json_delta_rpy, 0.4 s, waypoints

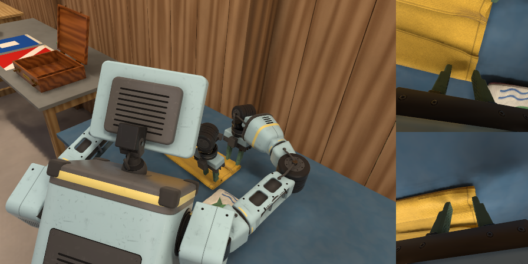R 578 -217 43, -14 7 -99, -45 -90 0, 40. L 453 -156 48, 18 -8 -98, -45 -89 0, 40. Base. Camera -401 -343 872, 78 22 -58, 30 -95 3

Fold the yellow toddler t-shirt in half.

{"right": {"position": {"x": 0.7, "y": 0.5, "z": -24.2}, "rotation": {"roll": 0.4, "pitch": 0.3, "yaw": 0.5}}, "left": {"position": {"x": -2.3, "y": -0.3, "z": -25.5}, "rotation": {"roll": -0.4, "pitch": -0.3, "yaw": 0.5}}, "base": {"forward": 0.1, "left": 0.2, "turn_left": 0.0}}
